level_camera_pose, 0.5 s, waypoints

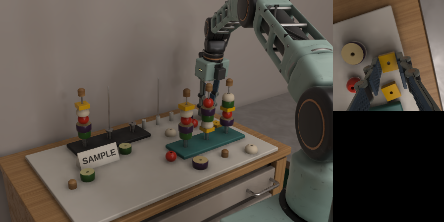R 139 470 1179, -6 99 9, 83 0 56, 29. Base. Camera 517, 0 37 93, 100 0 0
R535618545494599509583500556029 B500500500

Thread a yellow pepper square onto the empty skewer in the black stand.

R517600535494599509582500557025
